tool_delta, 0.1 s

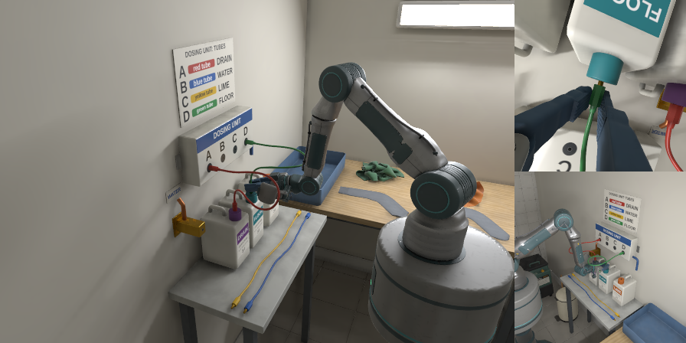R -41 660 1258, -90 25 35, -35 2 -94, 15. Base. Camera 1712, -1 43 90, 100 1 0

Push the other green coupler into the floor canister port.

R511501503500501500485 B500500500
